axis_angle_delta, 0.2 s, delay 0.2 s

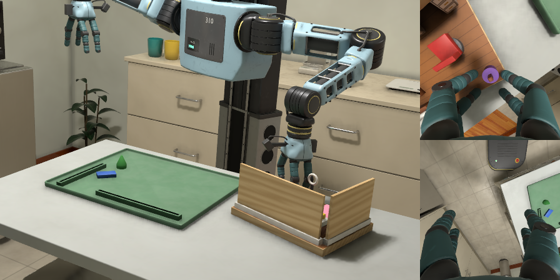R 432 -196 294, 0 0 -100, 0 100 0, 112, tips 19 -66 131, 19 66 131, -19 66 131, -19 -66 131. L 212 513 38, 0 0 -100, -42 -91 0, 37, tips 18 26 131, 19 -27 131, -19 -24 131, -19 24 131. Base. Camera 1240 1401 577, -61 -73 -31, -78 63 6

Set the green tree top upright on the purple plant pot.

right position: 0.0 0.0 0.0; rotation: 0.98 0.17 0.02 0.1
left position: 3.4 -5.5 4.8; rotation: 0.27 0.39 0.88 1.4; gripper: 3.5; thumb: 0.0 0.0 0.0; index: 0.0 0.2 0.0; middle: 0.0 -0.1 0.0; ring: 0.0 0.0 0.0
base: 0.0 0.0 0.0
